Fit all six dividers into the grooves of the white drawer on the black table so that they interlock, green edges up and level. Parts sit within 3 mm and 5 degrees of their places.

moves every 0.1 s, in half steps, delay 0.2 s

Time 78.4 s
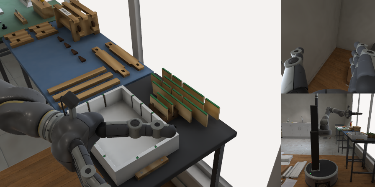C539 R494605330587507452452503412152t500408676i530590678m500590678r470590678e343580399

hold
B504500505
B514500517
B527501534
B539502549
R501500506 B547502559
B552503564
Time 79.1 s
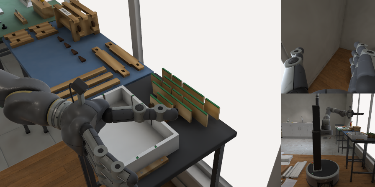C539 R498605345591507459459503409152t500408676i530590678m500590678r470590678e343579401

B554503566
B551503562
B544502554
B534502542
B522501528
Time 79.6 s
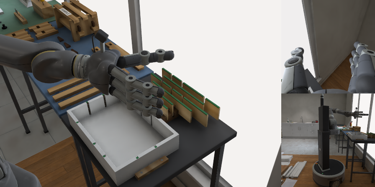C539 R505605399598507482481503402152t500408676i530590678m500590678r470590678e340580416

hold
R500498493
hold
hold
hold
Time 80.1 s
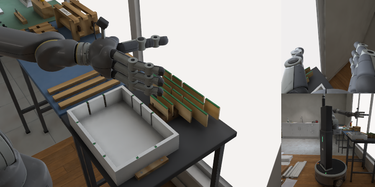C539 R504605412599507488488503401152t500408676i530590678m500590678r470590678e339580421

hold
R500500500
hold
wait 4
R503502500503500500500
R507504500508502499500
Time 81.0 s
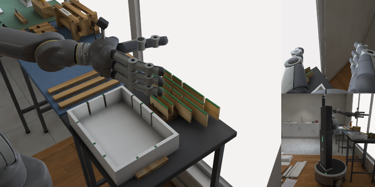C539 R504605412599507488488503401152t500408676i530590678m500590678r470590678e339580421

R510508500513504500500
R512510501516504499500
R514512501520504497500e520488507
R517514501524504498500e524486508
R519516502527506498500
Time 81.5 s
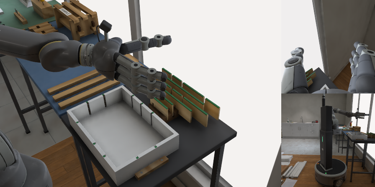C539 R506607412599507486485514402152t500408676i530590678m500590678r470590678e341578422

R520520500532508497500
R522524497535508497500
R524526495538510496500e540476507
R525528497544512496500e542482512
R524532498548514494500e546478510
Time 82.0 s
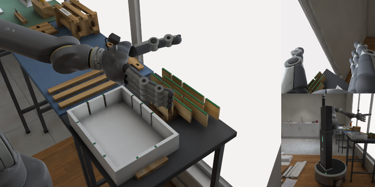C539 R511612412598509483480539410152t500408676i530590678m500590678r470590678e350573424

R525534494550514493500e549474505
R524536491555516494500
R522538491558518494500
R520538490560522490500e556472495
R517540488564524488500e560468490
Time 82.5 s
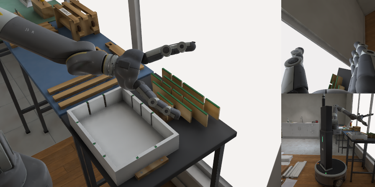C539 R519622411595515474473580447152t500408676i530590678m500590678r470590678e363567427

R514542488567526488500e561468486
R511540488568530487500e562468482
R508540489571534486500e561468476
R504540488572536485500e559468469
R497536488573538483500e557468465
